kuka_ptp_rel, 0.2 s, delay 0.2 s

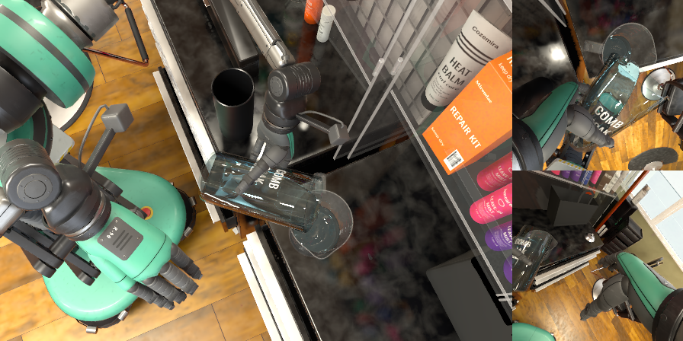R joints 132 13 -83 94 -91 97 -100, 426 72 386, 0 0 -100, 100 0 0, 96, tips 15 -12 123, 21 106 124, 4 106 125, -13 107 122, -28 104 102. L joints -39 102 47 106 123 -75 105, 445 260 192, -4 -90 -44, -13 -43 89, 94, tips 14 9 124, 20 -100 125, 4 -98 125, -13 -98 121, -28 -92 108. Torso joints 258. Camera 577 78 1030, -17 24 -96, 81 59 1

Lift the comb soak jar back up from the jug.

L: PTP_REL {A1 0.74, A2 -1.39, A3 -0.19, A4 2.08, A5 -2.71, A6 1.31, A7 0.62}
L: GRIP(78.7)
